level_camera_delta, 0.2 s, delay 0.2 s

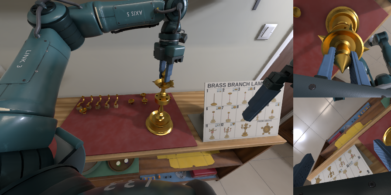R 260 144 110, 0 100 0, -90 0 44, 110. L 73 175 368, 0 100 0, 47 0 -88, 26. Base. Head 26 37. Camera 487, 0 60 80, 100 0 0

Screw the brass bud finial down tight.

R500500500 L501500502500607500474 B500500500
